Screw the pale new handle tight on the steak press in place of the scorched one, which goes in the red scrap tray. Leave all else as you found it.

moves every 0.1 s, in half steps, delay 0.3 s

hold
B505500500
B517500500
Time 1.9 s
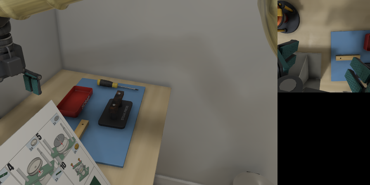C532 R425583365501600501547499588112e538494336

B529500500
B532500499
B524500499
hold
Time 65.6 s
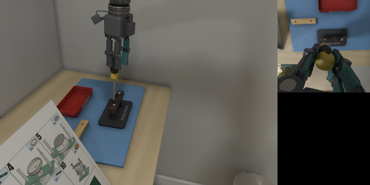C532 R486572417500600500556500583031e585471363

R490500501500616497500
R490500501499616498500
R491500505500616500500
R494500508502616499500e426526440
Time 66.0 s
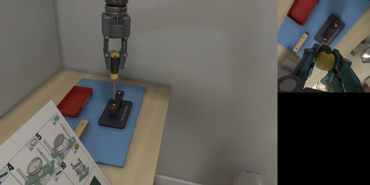C532 R484573416500600500600500509031e569469343

R494500508502616499500e427532444
R497500508500610500500e430536450
R497500505500570500500
R500498503500526500500
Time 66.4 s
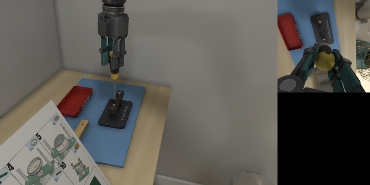C532 R482573417500600500571500429031e552474328

hold
R502498499500500500500
hold
R499500498
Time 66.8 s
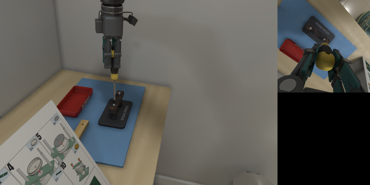C532 R481573418500600500525500403031e542479321

R498504501
R497508500
R496514498
R499518498500496500500
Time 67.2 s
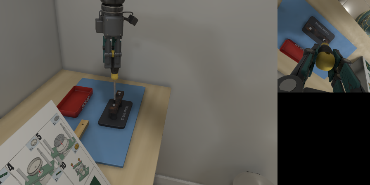C532 R481573418500600500524500403031e542479321

R502514496500458500500
R505512490500410500500
R506512489498386501500
R508512491498382501500
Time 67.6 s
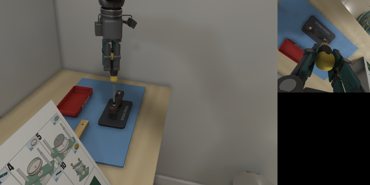C532 R481575418500600500526500403031e541479321

R509510492497382500500
R509510492497382500500
R512510495496382501500
R514510498496382501500
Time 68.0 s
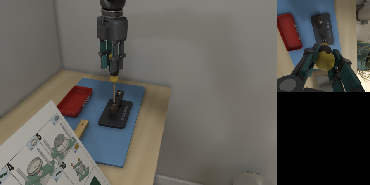C532 R482575416500600502585501447031e554473331

R513510502496382501500
R511510506497382500500e581512608
R509510508497382500500
R509510511496382501500
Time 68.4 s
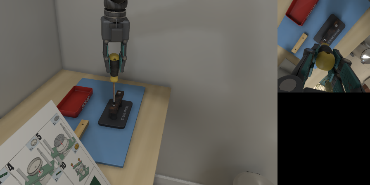C532 R484575416500600502598499521031e571469346

R505510512496382501500
R501508513497382500500
R498508513497382500500
R498508513497380500500
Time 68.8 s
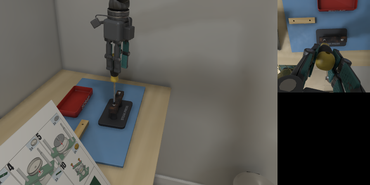C532 R487575417500600502537498593031e587473367

R496508511498382501500e536560593
R492508509498382501500e528562587
R488508508500382500500e519562576
R488508505501382502500
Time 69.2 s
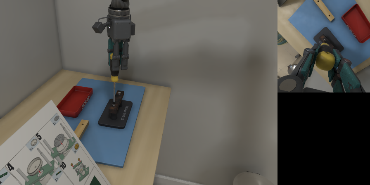C532 R487575420500600501452500587031e597482386

R489506502500384503500
R487504501500390503500
R492492499500426503500
R497480500500472503500
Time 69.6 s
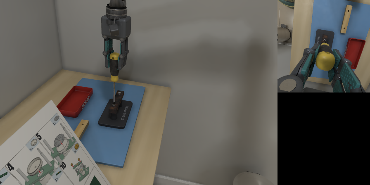C532 R485575422501600500404501529031e601495402

R503476497500530503500
R509488498500580500500e502466469
R510498496500606497500e497456454
R512500495500614497500e492450446
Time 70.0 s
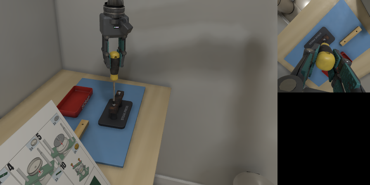C532 R483574422500600500406500465031e602501408

R512498492500616500500
R509498489500616500500
R506498489499616498500
R504500489500616497500
